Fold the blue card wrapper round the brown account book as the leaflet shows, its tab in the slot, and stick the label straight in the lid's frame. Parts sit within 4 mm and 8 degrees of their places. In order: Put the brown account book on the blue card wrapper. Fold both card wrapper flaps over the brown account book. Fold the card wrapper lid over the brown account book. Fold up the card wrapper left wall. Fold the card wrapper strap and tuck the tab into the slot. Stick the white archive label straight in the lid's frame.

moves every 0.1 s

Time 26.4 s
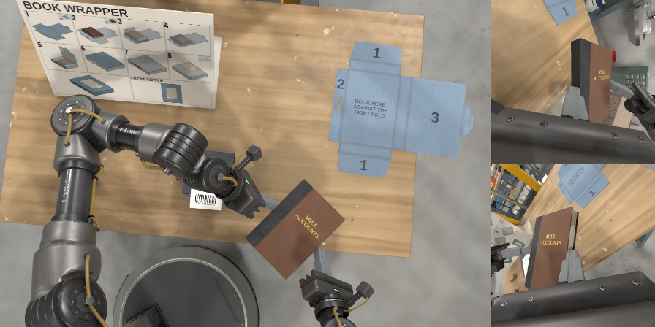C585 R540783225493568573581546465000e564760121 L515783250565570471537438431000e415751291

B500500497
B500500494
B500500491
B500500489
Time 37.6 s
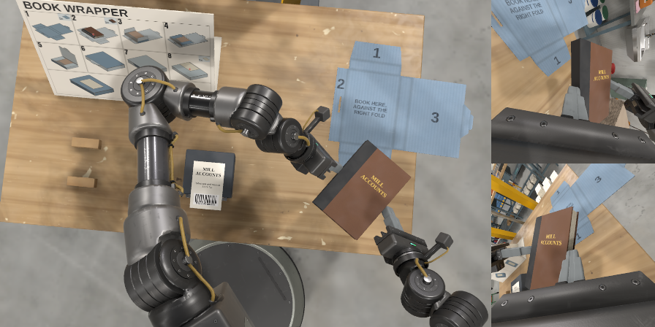C585 R579783249488568573583546470000e609760146 L552783272567570476541438434000e450751306

B507500509
B508500511
B510500512
B510500513
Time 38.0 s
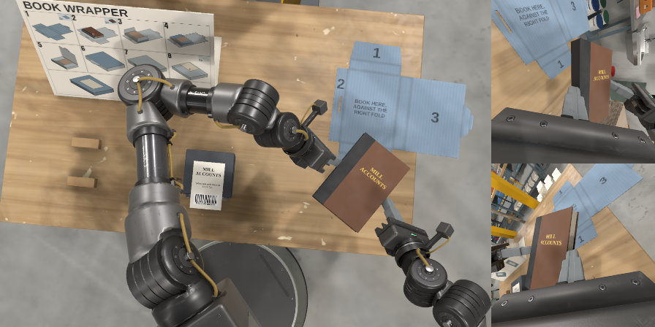C585 R579783254486568572584546473000e612760152 L551783276568570478544438435000e449751307

B510500513
B510500513
B511500512
B510500512
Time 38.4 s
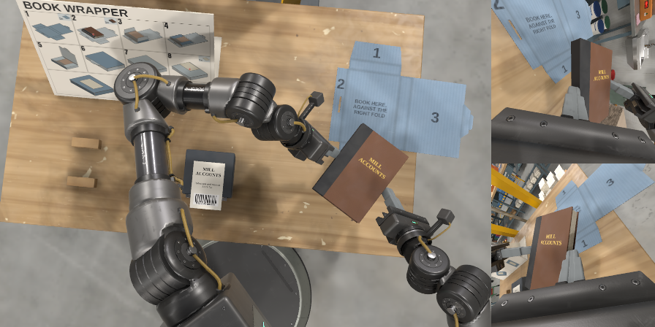C585 R579783260484568572585546476000e616760159 L551783281568570480546438437000e447751308

B509500511
B508500510
B507500508
B505500507
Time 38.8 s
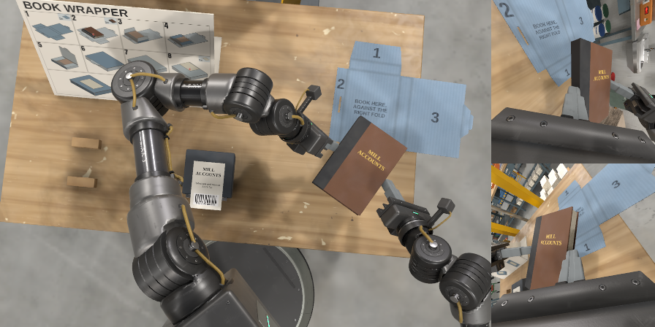C585 R579783264482568571586546478000e619760165 L550783285569570482548438438000e445751309

B504500505
hold
hold
B501500501
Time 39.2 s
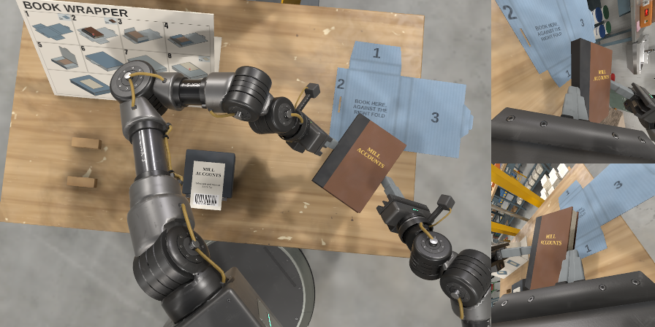C585 R579783266481568571586546479000e620760166 L550783286569570483548438438000e445751309

B503500503
B505500506
B506500508
B508500509
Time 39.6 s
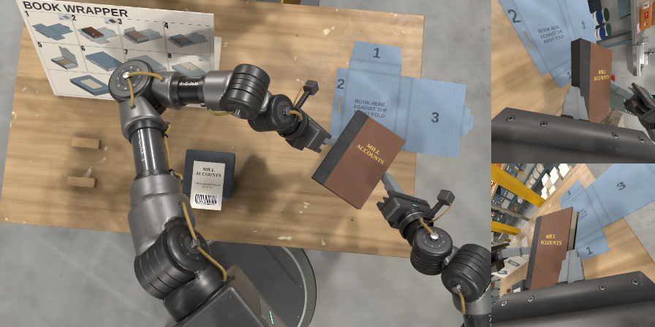C585 R579783268480568571586546480000e621760169 L549783288569570484549438439000e444751309

B509500510
B509500512
B510500513
B511500513
